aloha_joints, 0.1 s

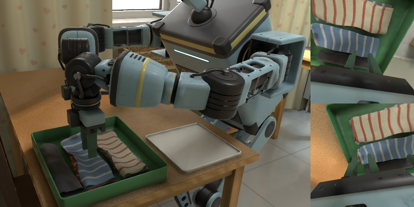R joints 125 10 -84 71 88 -96 -112, 590 -26 84, -1 1 -100, 12 99 1, 31. L joints 124 18 -82 65 87 -97 -140, 638 125 82, -2 -1 -100, 11 99 -1, 34. Torso joints 283. Base. Camera 934 747 506, -58 -71 -40, -79 61 5
[2.159, 0.318, -1.427, 1.137, 1.513, -1.696, -2.440, 0.31, 2.176, 0.178, -1.459, 1.246, 1.543, -1.670, -1.959, 0.29, 0.283, 0.000, 0.000, 0.000]

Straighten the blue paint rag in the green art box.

[2.139, 0.298, -1.434, 1.109, 1.492, -1.667, -2.450, 0.25, 2.155, 0.172, -1.468, 1.230, 1.521, -1.648, -1.970, 0.25, 0.283, 0.000, 0.000, 0.000]
